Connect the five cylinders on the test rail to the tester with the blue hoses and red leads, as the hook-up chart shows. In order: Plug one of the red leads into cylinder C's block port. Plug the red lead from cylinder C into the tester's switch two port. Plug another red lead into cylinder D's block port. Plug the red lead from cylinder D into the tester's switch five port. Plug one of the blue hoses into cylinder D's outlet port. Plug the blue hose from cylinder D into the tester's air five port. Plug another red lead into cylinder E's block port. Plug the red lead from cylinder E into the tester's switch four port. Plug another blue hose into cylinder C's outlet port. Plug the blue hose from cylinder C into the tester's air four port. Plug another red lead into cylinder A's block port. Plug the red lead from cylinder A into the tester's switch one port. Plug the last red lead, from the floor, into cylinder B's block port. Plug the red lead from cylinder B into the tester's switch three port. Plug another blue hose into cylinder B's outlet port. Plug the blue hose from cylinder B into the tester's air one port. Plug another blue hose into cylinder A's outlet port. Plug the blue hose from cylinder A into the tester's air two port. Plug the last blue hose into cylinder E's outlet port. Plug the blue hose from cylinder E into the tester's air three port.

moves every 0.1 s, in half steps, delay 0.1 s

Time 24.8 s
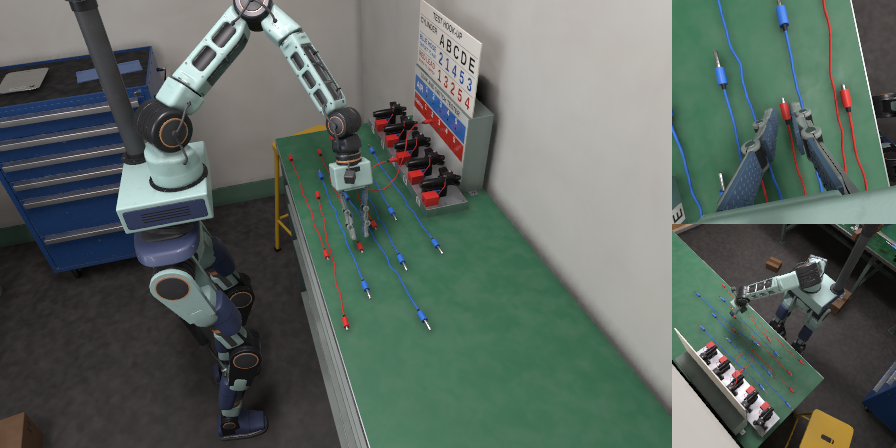C541 R504718494509594467403501474020e447596562

R502536499500502500500
R500520500
hold
hold
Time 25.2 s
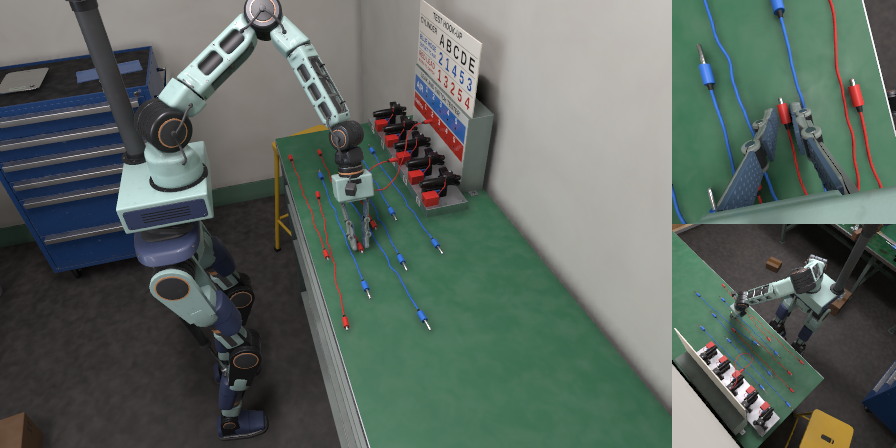C541 R505726494508594467403500477020e452601562

R500500500500500500480
hold
hold
hold
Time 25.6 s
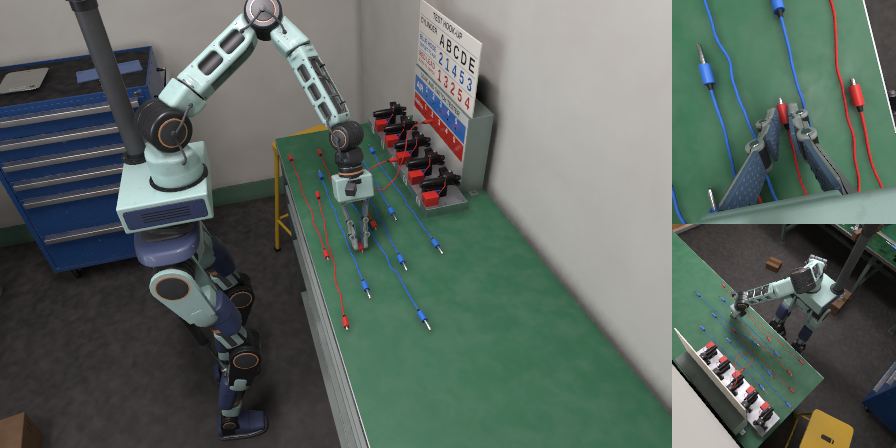C541 R505726494508594467403500477012e452601562

hold
hold
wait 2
R501478502
R501454506500494500500
